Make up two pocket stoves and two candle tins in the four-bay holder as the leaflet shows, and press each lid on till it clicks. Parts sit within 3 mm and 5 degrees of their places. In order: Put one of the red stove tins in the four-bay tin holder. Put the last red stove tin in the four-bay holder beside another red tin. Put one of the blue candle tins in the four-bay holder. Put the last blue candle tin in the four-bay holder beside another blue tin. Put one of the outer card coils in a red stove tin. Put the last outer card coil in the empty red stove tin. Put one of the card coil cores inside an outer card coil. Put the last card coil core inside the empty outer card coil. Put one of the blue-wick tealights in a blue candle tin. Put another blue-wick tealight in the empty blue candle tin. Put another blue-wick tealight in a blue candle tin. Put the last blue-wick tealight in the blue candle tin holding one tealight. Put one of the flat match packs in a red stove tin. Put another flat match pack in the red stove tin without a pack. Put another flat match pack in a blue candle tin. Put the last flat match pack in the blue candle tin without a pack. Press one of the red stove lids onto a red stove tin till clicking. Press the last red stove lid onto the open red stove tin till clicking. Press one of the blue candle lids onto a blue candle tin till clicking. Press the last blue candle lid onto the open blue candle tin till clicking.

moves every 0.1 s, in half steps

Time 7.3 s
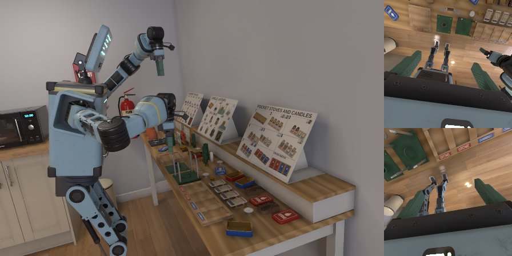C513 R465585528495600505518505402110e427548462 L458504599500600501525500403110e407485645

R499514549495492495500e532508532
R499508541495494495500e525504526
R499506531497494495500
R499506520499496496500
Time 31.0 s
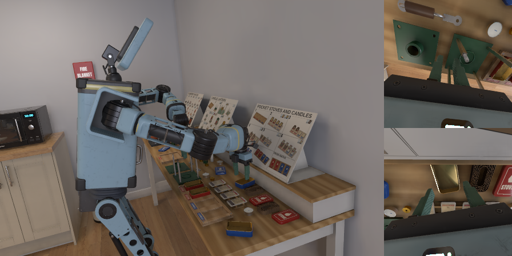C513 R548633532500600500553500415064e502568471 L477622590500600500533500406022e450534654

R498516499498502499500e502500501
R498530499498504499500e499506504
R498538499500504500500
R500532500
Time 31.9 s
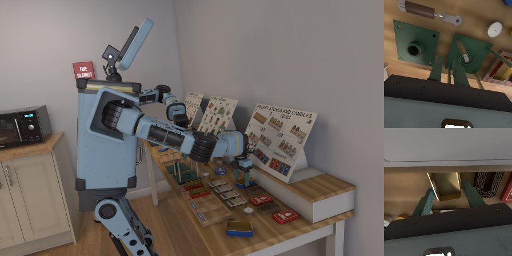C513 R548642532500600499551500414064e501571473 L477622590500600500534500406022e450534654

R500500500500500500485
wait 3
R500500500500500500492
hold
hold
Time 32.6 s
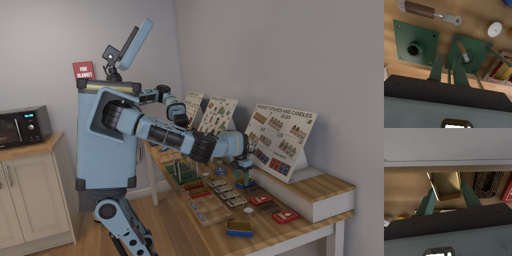C513 R548642532500600500551500414055e501571473 L477622590500600500533500406022e450534654

R500484500
R497464497
R479442485501502498500
R458434468500504500500
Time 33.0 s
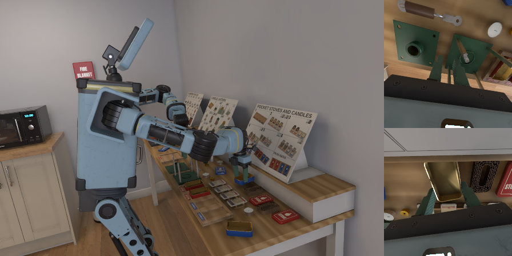C513 R546635531501600500550499413055e502569469 L478622590500600500533500406022e450534654

R434450450500506500500
R417476438499510502500e475490406
R408494432499512502500e465492405
R408498432501512503500e459494410
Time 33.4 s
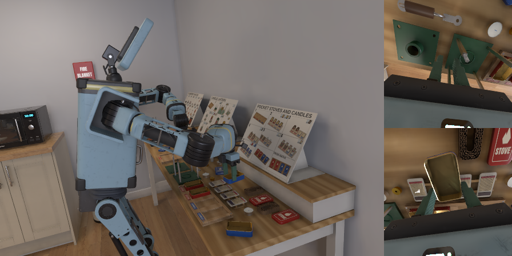C513 R530628518501600499544499410055e497566449 L477622590500600500533500406022e450534654

R408502432501510503500e454492412
R406504431499510502500
R408502434499512502500
R409504434499512502500
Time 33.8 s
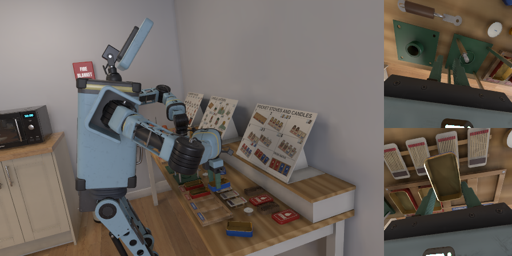C513 R511628504501600500537499407055e487564431 L477622590500600500533500406022e450534654

R420510442499510502500
R436516455502508501500
R464522474
R487522490499502502500
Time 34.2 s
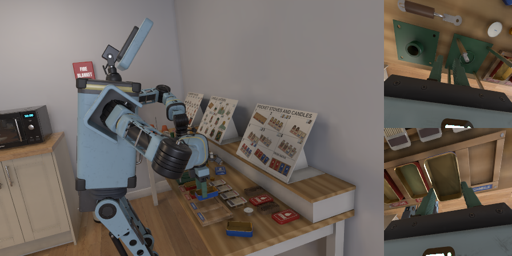C513 R497631494501600500532500405055e478561420 L477622590500600500533500406022e450534654

R499516497
R500506500
hold
hold
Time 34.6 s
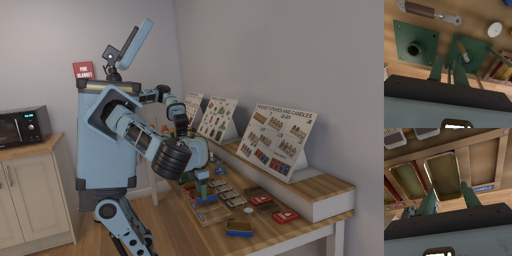C513 R497633493500600500531500405055e478562421 L477622590500600500534500406022e450534654

R500516500
R500532500
R500534500
R499524502501500498500
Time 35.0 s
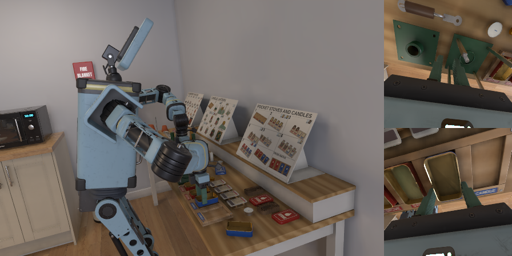C513 R497638493500600500531500405055e478564422 L477622590500600500533500406022e450534654

R500516500
R500508500500500500510
R500502500500500500509
hold
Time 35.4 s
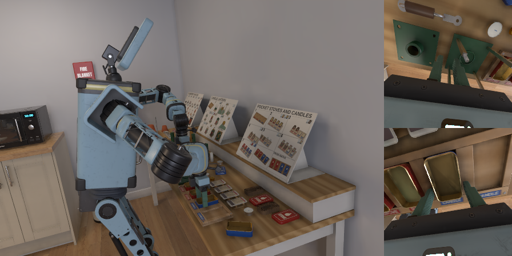C513 R497640493500600500531500405064e478565422 L477622590500600500533500406022e450534654

R500500500
hold
hold
R500484500
R504466495500502500500
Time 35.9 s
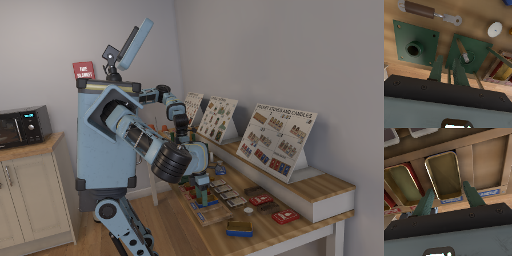C513 R497638493501600500531500405064e478564422 L477622590500600500533500406022e450534654

R523458467500512500500
R539462437500522500500
R551476415500528500500
R558488407499532502500
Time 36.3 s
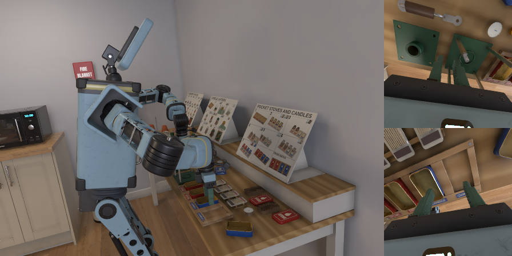C513 R506631479500600500515500401064e473556415 L477622590500600500533500406022e450534654

R561496404499532502500
R561500404500532500500
R559504403500532500500
R558504407500530500500
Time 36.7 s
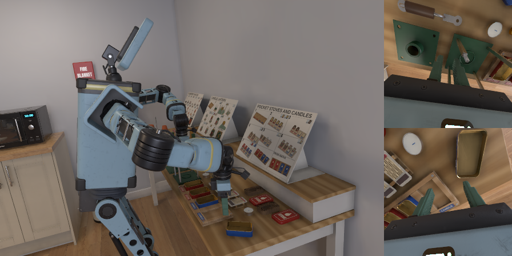C513 R520631459500600500490500400064e468549410 L477622590500600500533500406022e450534654

R553506418500526500500
R544508434500522500500
R528510456498514499500e504494501
R516512476499508497500
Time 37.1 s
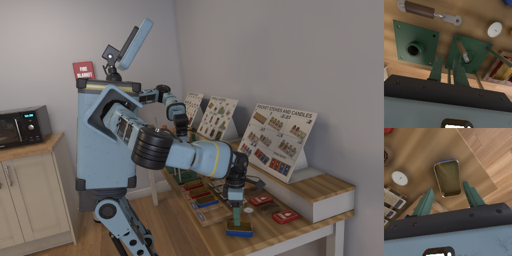C513 R528633447500600500477500403064e468548409 L477622590500600500534500406022e450534654

R507508490
R499504496500502500500
hold
hold
R499514502500502500500
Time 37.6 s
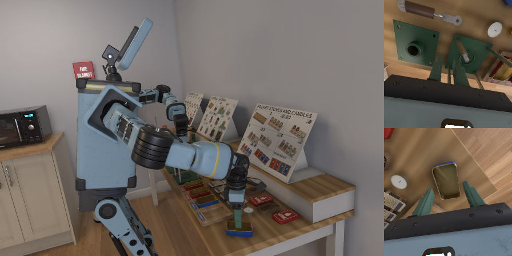C513 R528634446500600500475500403064e468548409 L477622590500600500534500406022e450534654

R499530502497504501500
R499538502
R499534502
R498522499
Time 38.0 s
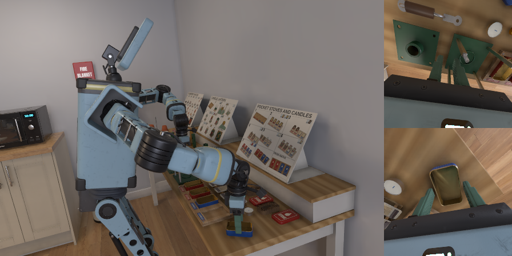C513 R528641446499600499474499404064e469551411 L477622590500600500533500406022e450534654

R500510500
R500504500
hold
hold
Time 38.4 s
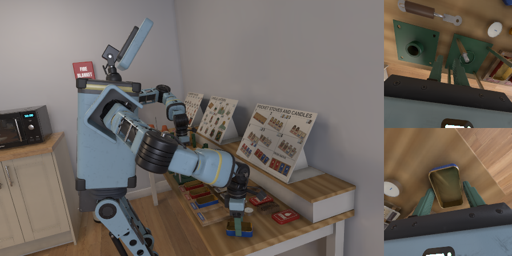C513 R528642446499600499474499404064e470552411 L477622590500600500533500406022e450534654

R500500500500500500485
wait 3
R500500500500500500492
hold
hold
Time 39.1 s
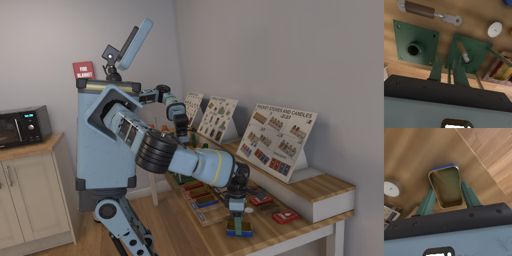C513 R528642446499600499474499404055e470552411 L477622590500600500533500406022e450534654

R499482502
R496462505
R485438522503492499500
R472426544502480501500
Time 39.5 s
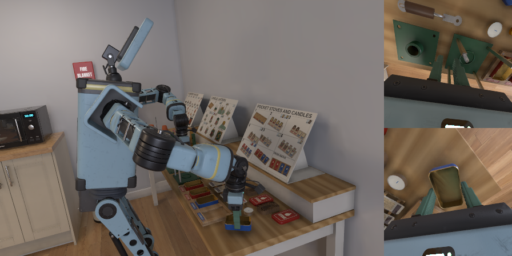C513 R527635448500600500476500403055e468548409 L478622590500600500533500406022e450534654

R456436568500468500500
R446458586500458500500
R439476594502452501500
R440490590502452501500
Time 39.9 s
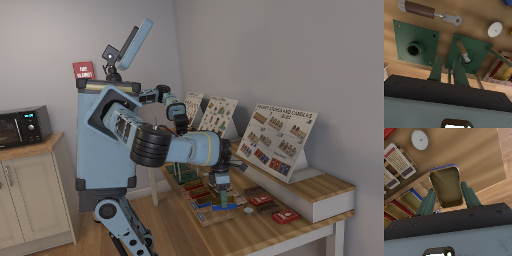C513 R515624465500600500505500400055e467546409 L477622590500600500534500406022e450534654

R456518566500458500500
R476542537500468500500
R491544516502478501500
R497532503502488501500
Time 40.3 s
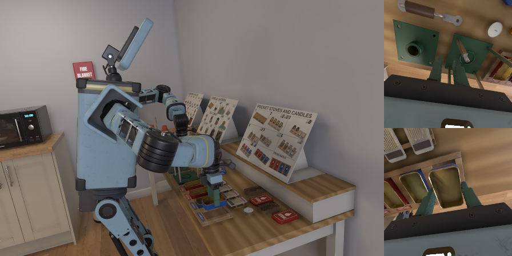C513 R509630474500600500528500404055e470552412 L477622590500600500533500406022e450534654

R500516500500494500500
hold
hold
hold
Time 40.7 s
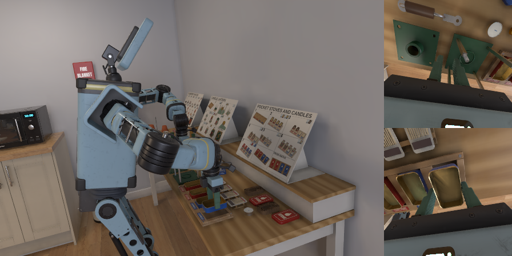C513 R509633475500600500532500405055e471553412 L477622590500600500533500406022e450534654

R501520498500502500500
R501536498
R500536500500502500500
R500524500
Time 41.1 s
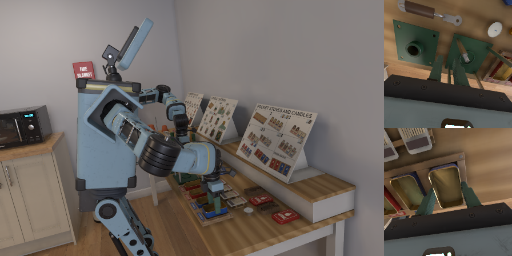C513 R509638474500600500531500405055e471555413 L477622590500600500534500406022e450534654

R500516500
R500508500500500500510
R500504500500500500509
R500502500
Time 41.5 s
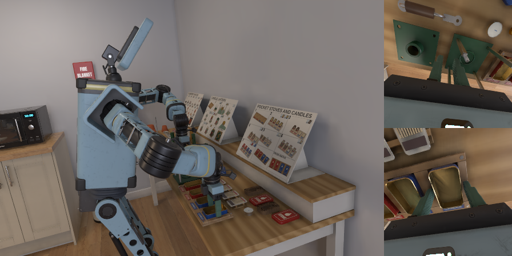C513 R509641474500600500531500405064e471556414 L477622590500600500533500406022e450534654

hold
hold
hold
R500482500
R508464500500500500492
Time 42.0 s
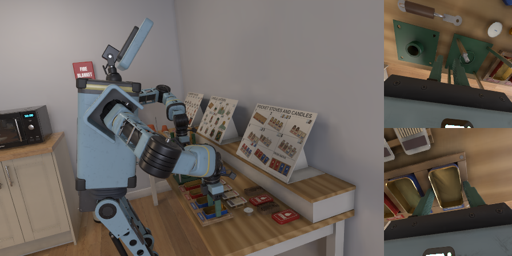C513 R509639474500600500531500405064e471556413 L477622590500600500534500406022e450534654

R541452502e515484505
R577452501
R606462502499498502500
R619476501
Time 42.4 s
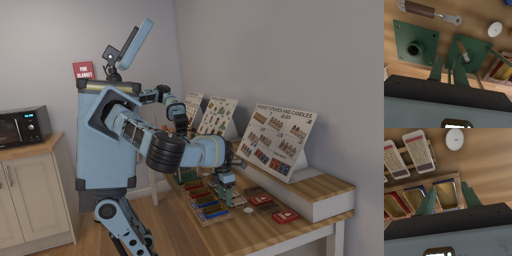C513 R523630475500600500531500405056e477555417 L477622590500600500534500406022e450534654

R623486503
R623488503
R623492503499498497500
R617498501e559508579
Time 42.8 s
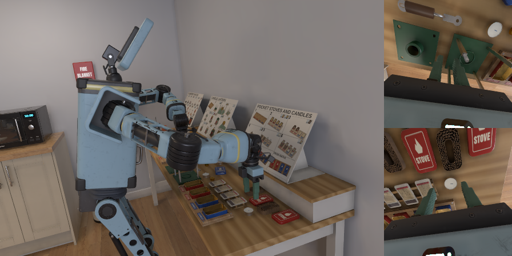C513 R546627476499600500532501405056e489559431 L477622590500600500533500406022e450534654

R586522499498498499500e546508569
R552542500
R521548498
R509532499
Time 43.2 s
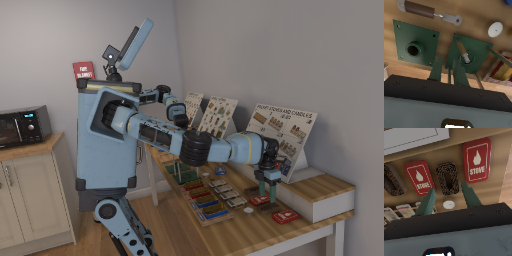C513 R562632476498600500533501406056e496562443 L477622590500600500533500406022e450534654

R501518498
hold
hold
R500516500501502498500
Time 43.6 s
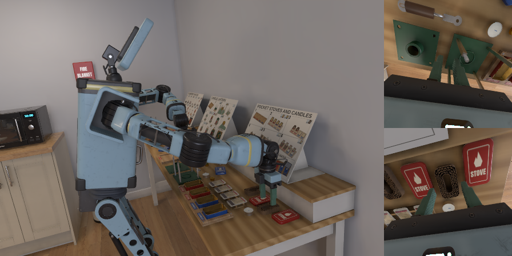C513 R563635476499600500533500406056e496563443 L477622590500600500533500406022e450534654

R500530500501504498500
R498532499
R500522500
R500514500
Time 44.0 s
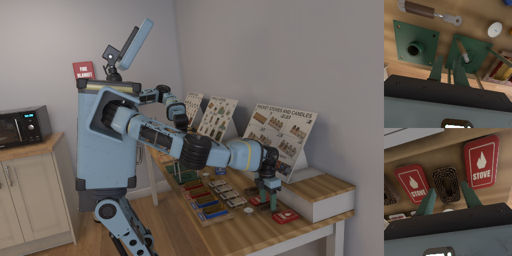C513 R563641476500600500531500405056e495566445 L477622590500600500534500406022e450534654

R500508500
hold
hold
R500498500500500500488
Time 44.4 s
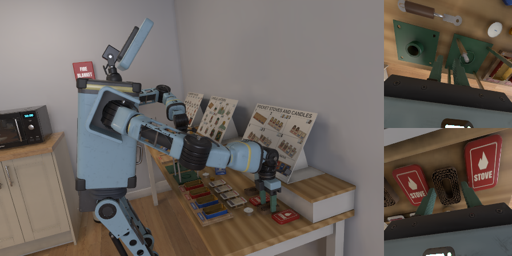C513 R563642476500600500531500405056e495566445 L477622590500600500533500406022e450534654

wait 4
R500500500500500500494
hold
hold
R500484500
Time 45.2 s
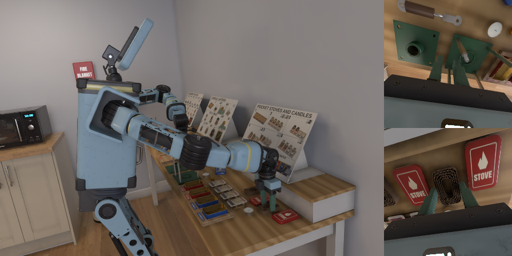C513 R563642476500600500531500405048e495566445 L477622590500600500533500406022e450534654

R497464503
R479442514
R451434529
R426450544
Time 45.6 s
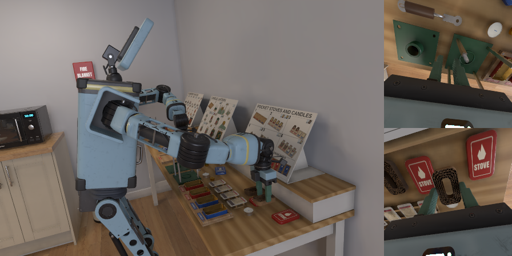C513 R560633478501600500531500405048e493562439 L478622590500600500533500406022e450534654

R409476556e478488462
R399494561
R399498563
R399500563
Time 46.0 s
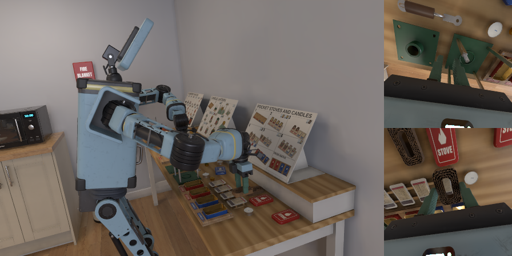C513 R537628491501600500531500405048e489561432 L477622590500600500533500406022e450534654

R399500561
R399502563
R399502561
R399502561
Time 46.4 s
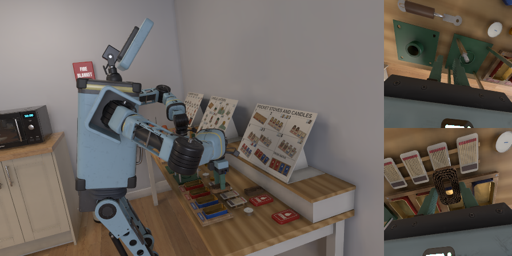C513 R516628504501600500531500405048e488564433 L477622590500600500534500406022e450534654

R404502560e507522525
R416506554e508522528
R433510542e506524527
R459520525
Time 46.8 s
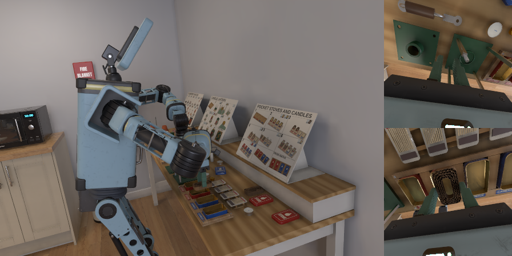C513 R497629515500600500531500405048e489570438 L477622590500600500533500406022e450534654

R484522510
R497514501
hold
hold
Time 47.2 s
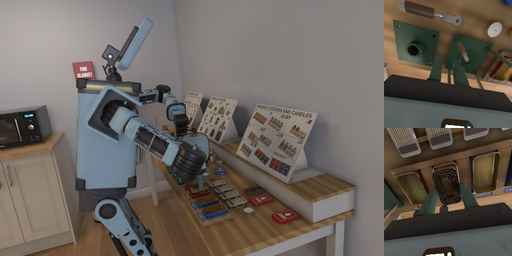C513 R495632516500600500532500405048e489572440 L477622590500600500533500406022e450534654

hold
R498506499
R498512499502502501500
R498514499
R500514500500500500500
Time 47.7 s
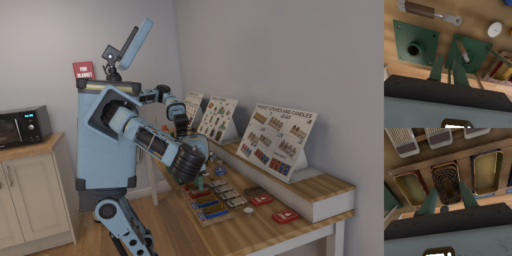C513 R495634516500600500531500405048e488572439 L477622590500600500533500406022e450534654

R500514500
R500512500
R500510500
R500506500500500500510
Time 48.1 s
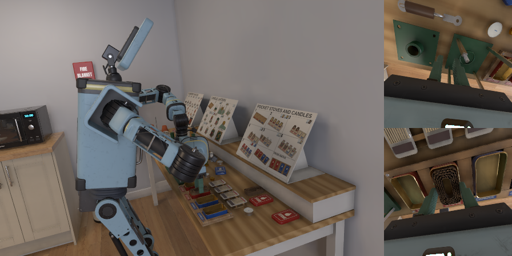C513 R495637516500600500531500405048e488574440 L477622590500600500534500406022e450534654

R500502500500500500509
hold
hold
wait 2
R506486500
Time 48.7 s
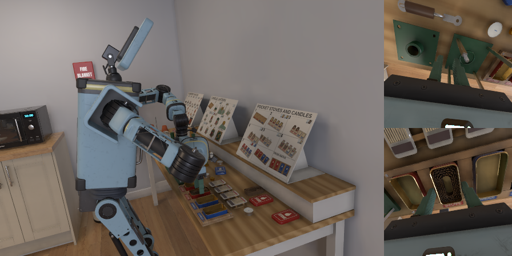C513 R495637516500600500531500405057e488574440 L477622590500600500533500406022e450534654

R520472498
R554470496
R586476493
R603484492500498500500
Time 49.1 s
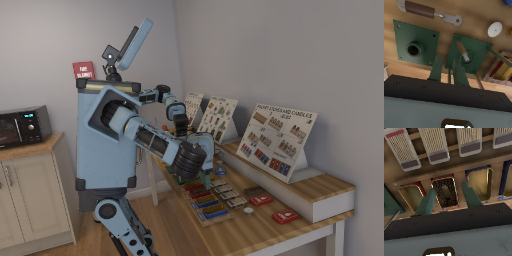C513 R506632515500600500531500405057e490570440 L477622590500600500533500406022e450534654

R609494492
R612498491e523484526
R612500491e525484533
R614502491501498498500e525490539
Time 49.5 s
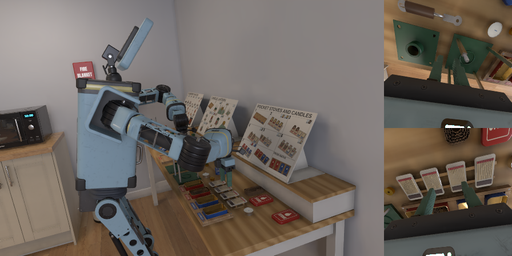C513 R530631514499600500532501405057e495567445 L477622590500600500533500406022e450534654

R609506492e526494546
R594510494
R575514494499498497500
R547520496
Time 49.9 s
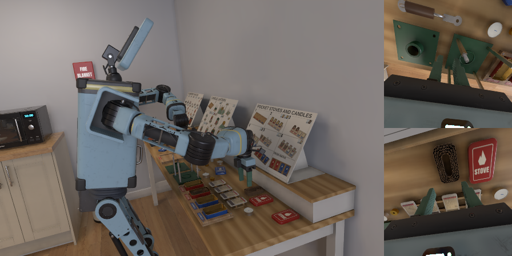C513 R550633512499600500533501406057e499566455 L477622590500600500533500406022e450534654

R523520499
R508512500
R502506501
hold
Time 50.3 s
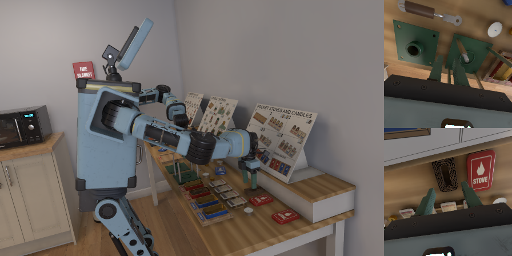C513 R553635512500600500533500406057e500567458 L477622590500600500533500406022e450534654

hold
R500516500499504502500
R498530499499506502500
R497532501
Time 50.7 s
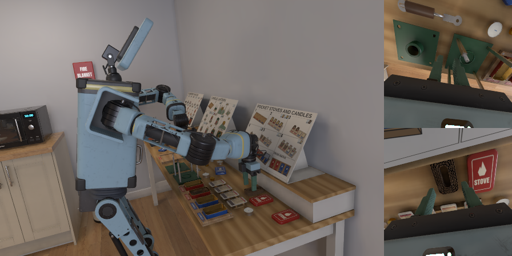C513 R553639512499600500531500405057e499568459 L477622590500600500533500406022e450534654

R499522502
R500512500
R500506500
hold
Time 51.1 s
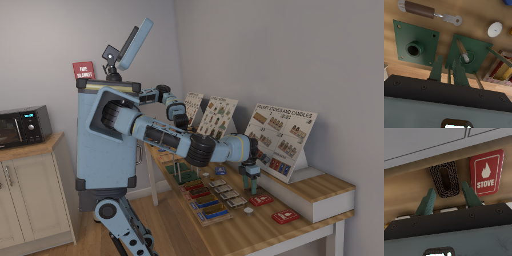C513 R553642512499600500531500405057e499570460 L477622590500600500533500406022e450534654

R500502500
R500502500500500500487
hold
hold
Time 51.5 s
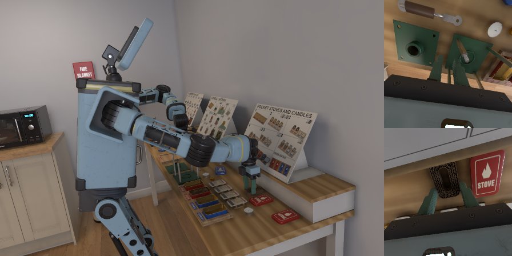C513 R553642512499600500531500405049e499570460 L477622590500600500533500406022e450534654

hold
hold
R500500500500500500494
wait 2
R500482500
R500460500
R502426501
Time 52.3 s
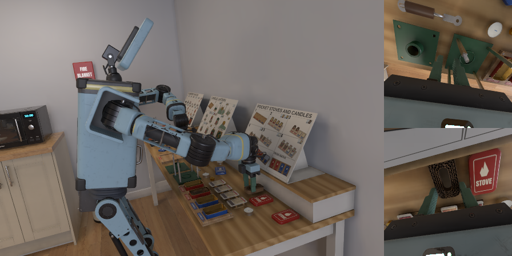C513 R553638512500600500531500405048e499568459 L477622590500600500533500406022e450534654

R493408502
R456428514e500472466
R416466528e492490466
R392494538
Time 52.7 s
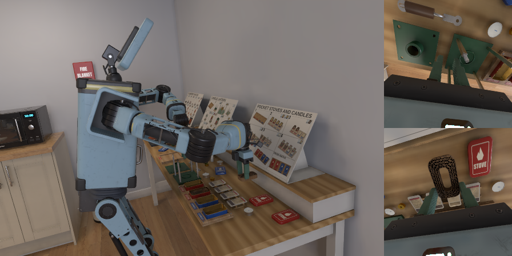C513 R544624515500600500531500405048e499563453 L477622590500600500533500406022e450534654

R385504540
R385510540
R386510538
R385510540
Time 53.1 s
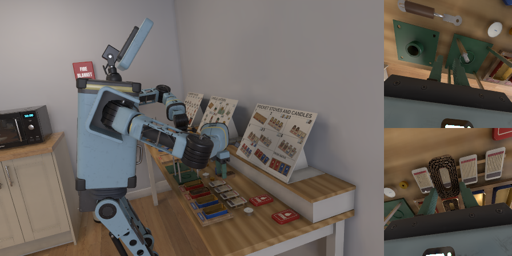C513 R523625522500600500531500405048e496568450 L477622590500600500533500406022e450534654

R385510540500498500500e494524513
R388512538e495526522
R392512538e496530528
R406516534
